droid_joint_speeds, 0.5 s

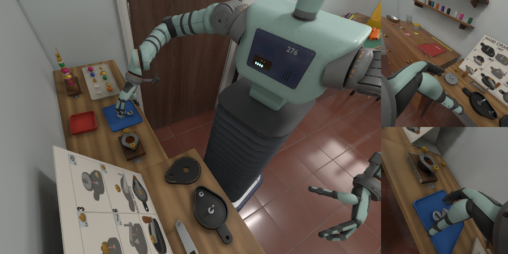R joints 7 68 -14 116 66 -66 48, 435 -363 42, 0 0 -100, 99 13 0, 70, tips 13 -4 104, 20 79 106, 6 78 105. L joints -51 83 19 144 1 -31 172, 340 322 154, 54 -71 -45, -72 -67 19, 81, tips 13 10 103, 18 -89 104, 3 -89 105. Torso joints 274. Base. Camera 682 184 601, -50 -42 -76, -71 70 8

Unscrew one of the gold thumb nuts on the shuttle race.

[0.62, -0.38, -0.33, 0.11, -0.09, -1.28, 1.54, 0.53, 0.000, 0.019, 0.000, 0.000, -0.031, 0.001, 0.000, -0.027, 0.000, 0.00, 0.00, -0.01, 0.00, 0.00, 0.00, 0.00, 0.00, 0.000, 0.000, 0.000, 0.000, 0.000, 0.000, 0.000, 0.000, 0.000, 0.000, 0.000, 0.000, 0.000]
